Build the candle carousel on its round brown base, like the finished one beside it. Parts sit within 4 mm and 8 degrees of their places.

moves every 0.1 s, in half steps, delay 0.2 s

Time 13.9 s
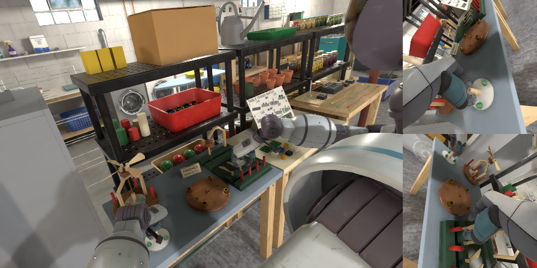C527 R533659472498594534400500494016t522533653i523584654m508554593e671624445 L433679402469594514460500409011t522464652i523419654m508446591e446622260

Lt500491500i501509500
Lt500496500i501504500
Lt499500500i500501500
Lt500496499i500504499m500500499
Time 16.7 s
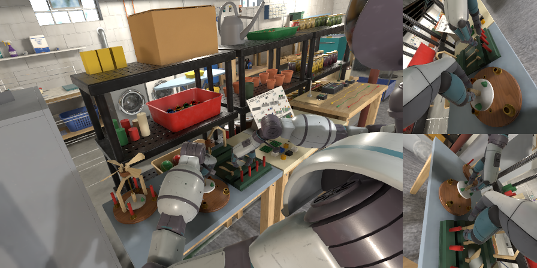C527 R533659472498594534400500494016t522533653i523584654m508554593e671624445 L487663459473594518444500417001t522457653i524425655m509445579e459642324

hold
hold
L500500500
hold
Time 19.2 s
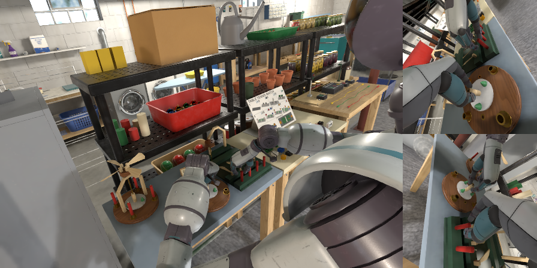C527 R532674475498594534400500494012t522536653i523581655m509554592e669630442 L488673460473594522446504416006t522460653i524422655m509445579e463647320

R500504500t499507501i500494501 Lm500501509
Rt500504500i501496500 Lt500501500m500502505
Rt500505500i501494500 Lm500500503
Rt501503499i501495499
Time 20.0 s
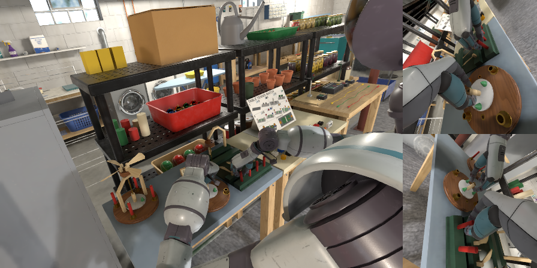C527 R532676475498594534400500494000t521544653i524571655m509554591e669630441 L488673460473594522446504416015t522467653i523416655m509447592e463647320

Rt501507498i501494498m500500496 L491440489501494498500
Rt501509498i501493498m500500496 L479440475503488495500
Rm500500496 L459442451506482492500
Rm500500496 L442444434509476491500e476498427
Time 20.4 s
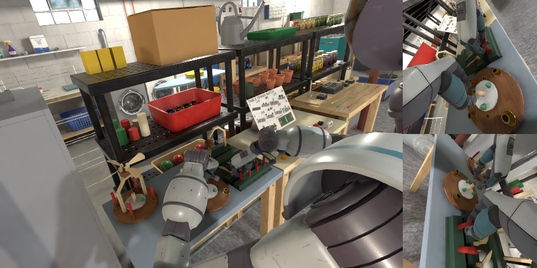C527 R531676475498594534400500494000t521544653i524571654m509554586e668630441 L487664459473594522448505414015t522467653i523416655m509446593e460644320

R498488499m500500496e500492507 L432452420510472490500e479498409
R498474499i501492498m500500496 L428460414508472489500e480496400
R498460499t502508497m500501497 L427466413508472489500
R495458497500498500500t501503499i500498500 L426474411508472489500
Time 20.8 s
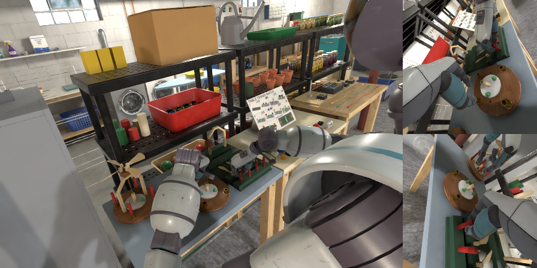C527 R531674475498594534400500494000t521547652i525568653m509554582e668629443 L475653445476594523464514408015t522467653i523416655m509446593e456643302

R478452497500494500500m500502499 L426480411510472490500
R455450495499488502500t500496502i499504502m500500514 L425488409510472490500
R424456490498482503500t500500502i500501502m500499514 L429502417510472490500
R403462487498480503500t500502501i500499501 L436512427510472490500
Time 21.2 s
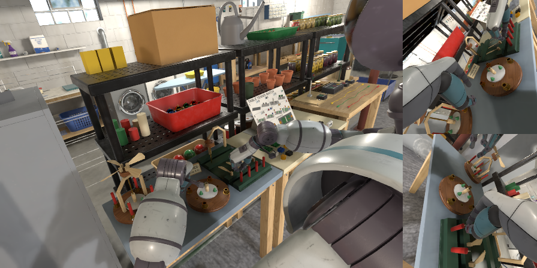C527 R528665474496594534400499491000t521549652i525566654m509556579e664626446 L461647427479594525484522404015t522467653i523416655m509446593e454640279

R392468487498478503500t500505500i500496500 L457524450507478490500
R390474485498478503500t501504499i501495499 L478528472505484493500
R422486489499484502500t501508497i502491497m500500497 L491520491
R466496496t501507498m500499496
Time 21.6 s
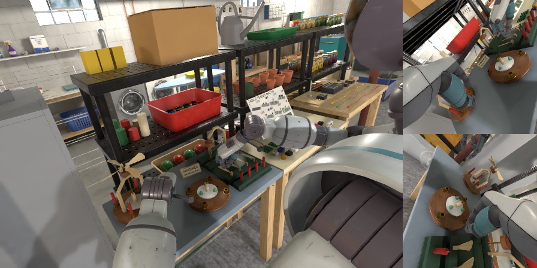C527 R508658472489594531403497477000t521549654i525567656m509554593e645626450 L450650414482594528502529404015t521467653i523416655m509446593e457640264

R497500500t500504499i500495499
Rm500500496
Ri500496499m500500496
Rt501503499i501496499
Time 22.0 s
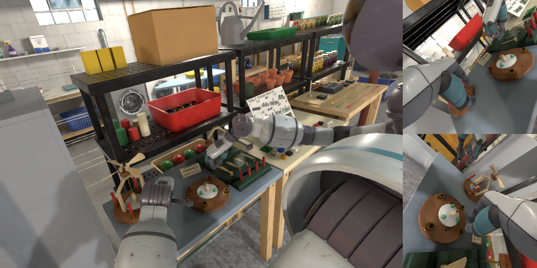C527 R501656471488594531404496472000t521550653i525566655m509553589e641626451 L449652414481594528505529404015t521467653i523416655m509446593e458640264

Rm500501498
Rm500501499
hold
hold
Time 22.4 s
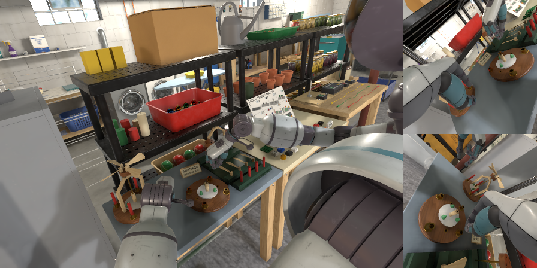C527 R500656471487594531404496472000t521549653i525565655m509554585e641626451 L449652413481594528505529404015t521467653i523416655m509446593e458640264

hold
hold
R512490501501504498500t500503498i500498499
R528480503501510498500t500498499i500503500m500500502
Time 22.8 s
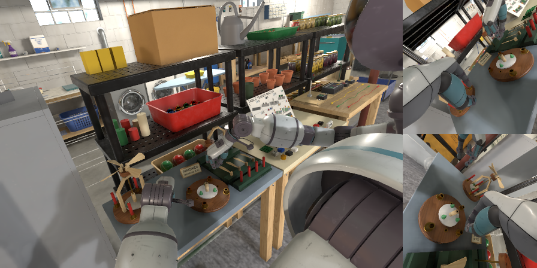C527 R501656471487594531404496472000t521549653i525565655m509555585e641626451 L449652413481594528505529404015t521467653i523416655m509446593e458640264

R557482506501516498500t500490500i499513501m500500506
R584498506500518497500t500485500i498520501m500500507
R602516509501518498500i498514500m500500506
R603528510502518497500t500493500i499506499
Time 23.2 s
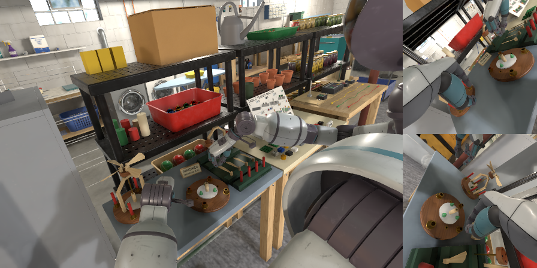C527 R508654471491594532402498480000t521544653i525572656m509554589e650625450 L449652413481594528505529404015t521467653i523416655m509446593e458640264

R590544508501518496500
R570552506501516496500
R540562502501510498500
R516562502t500501500
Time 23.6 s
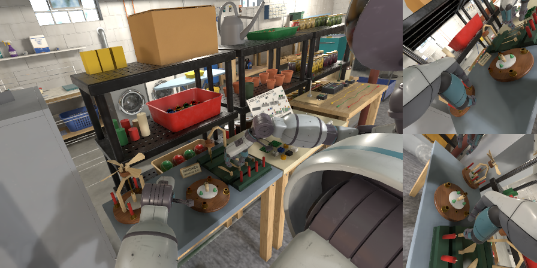C527 R528660473497594534400499492014t521534653i523582655m509554593e667626445 L449652413481594528505529404015t521467653i523416655m509446593e458640264

R502554501
R499542502
R500522500
hold
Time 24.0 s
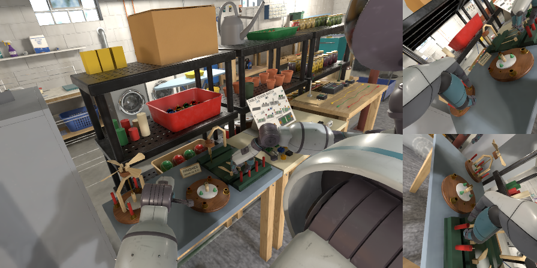C527 R532672473498594534400500495013t521535653i523582655m509554593e670630442 L449652413481594528505529404015t521467653i523416655m509446593e458640264

R500500500
hold
hold
hold
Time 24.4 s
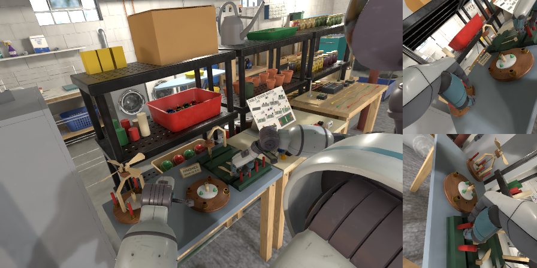C527 R532674473498594534400500495013t521535653i523582655m509554593e670630441 L449652413481594528505529404015t521467653i523416655m509446593e458640264

R500500500t500502500i500497500
R500502500t500504500i500495500
hold
Rt500503500i500495500
Rt500503500i501495500
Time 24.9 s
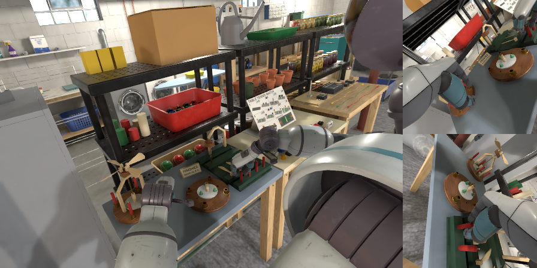C527 R532674473498594534400500495009t521537653i523579655m509554593e670630441 L449652413481594528505529404015t521467653i523416655m509446593e458640264

Rt500503500i501495500
Rt500503500i501495500
Rt500504500i500495500
Rt500502500i500496499m500500499
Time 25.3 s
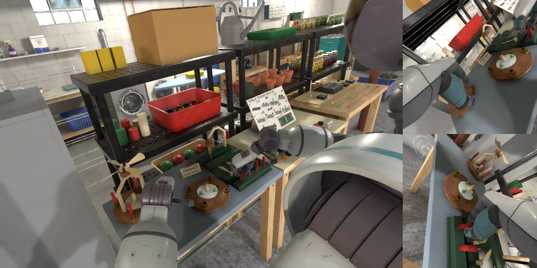C527 R532674473498594534400500495003t521540653i524573655m509554593e670630441 L449652413481594528505529404015t521467653i523416655m509446593e458640264

Rt501506498i501493497m500500497
R500502500t501511496i502489495m500499496
R500500500m500500496
R500488500t501512497i502489497m500500496
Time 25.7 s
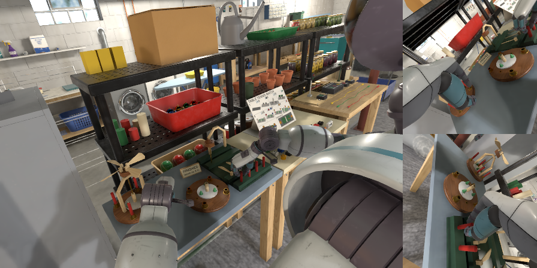C527 R532674473498594534400500495002t521541653i524571655m509554591e670630441 L449652413481594528505529404015t521467653i523416655m509446593e458640264

R500474500m500500496
R500462500m500500496
R496458499t502511497m500500496
R476452495498494499500
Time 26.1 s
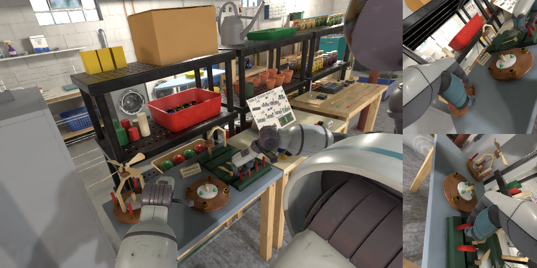C527 R532671473498594534400500495000t521542653i525571655m509554586e670629442 L449652414481594528505529404015t521467653i523416655m509446593e458640264

R451452492498488499500t503511497m500500496e453482528
R424456490498482499500
R403462487500478500500
R391470484500476500500m500501498
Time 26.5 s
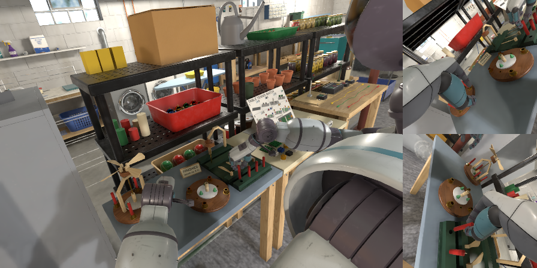C527 R526661472497594534401500490000t520542653i525571655m509554582e661626447 L449652413481594528505529404015t521467653i523416655m509446593e458640264

R388478484500478500500
R387482483500478500500
R388488484500478500500
R387494483499478502500
